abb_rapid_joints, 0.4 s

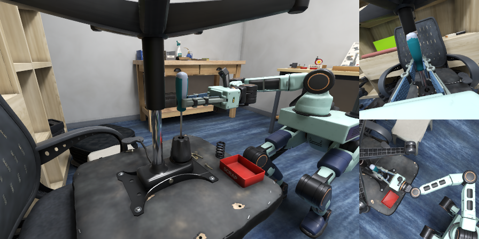R joints 69 99 89 124 -5 -52 84, 697 -34 771, 100 6 2, 6 -100 2, 21. Torso joints 26. Base. Camera 942 390 886, -45 -83 -33, -88 47 0
MoveAbsJ [68.8,98.5,89.1,124.2,-5.5,-51.8,84.5], vmax, fine, tool0;
g_MoveTo 21.4;
Set_torso [25.6];
Set_base [0.0,0.0,0.0];

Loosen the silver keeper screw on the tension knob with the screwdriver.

MoveAbsJ [74.8,96.5,88.3,119.5,-3.0,-28.7,85.2], vmax, fine, tool0;
g_MoveTo 0.0;
Set_base [-0.2,0.0,0.0];
